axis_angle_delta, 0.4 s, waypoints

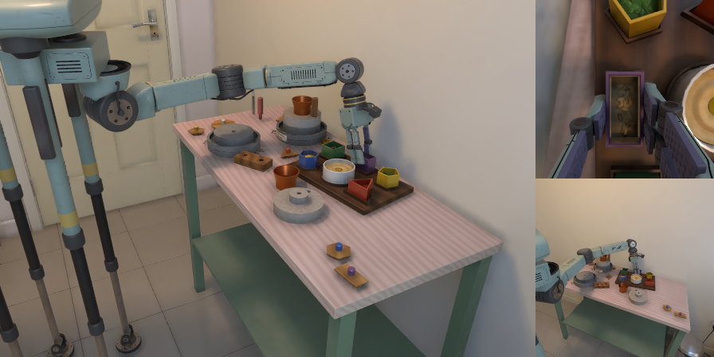R 914 -38 61, 15 -28 -95, -88 -48 0, 33. Base. Camera 475 -1202 650, 12 87 -48, 99 -14 0

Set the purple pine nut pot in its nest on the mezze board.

position: 0.0 0.0 -0.6; rotation: -0.09 0.07 0.99 0.5; gripper: 2.4
base: 0.0 0.0 0.0
